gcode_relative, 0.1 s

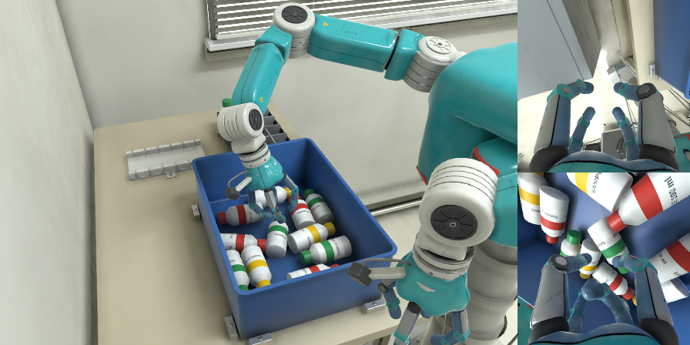R 449 -260 89, -23 32 -92, -48 -86 -18, 1, tips 0 -31 123, 25 0 123, 0 -17 79, -25 0 123. L 482 123 201, -1 1 -100, 27 -96 -1, 43, tips 0 28 123, 28 0 123, 0 -28 123, -28 0 123. Base. Camera 818 296 693, -40 -69 -60, -86 50 -1

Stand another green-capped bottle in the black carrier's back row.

T1 G91 G1 X0.5 Y-0.7 Z-0.3 A-2.0 B2.2 C-7.4 S0.7
T2 G91 G1 X0.0 Y0.0 Z0.0 A0.0 B0.0 C0.0 S42.3
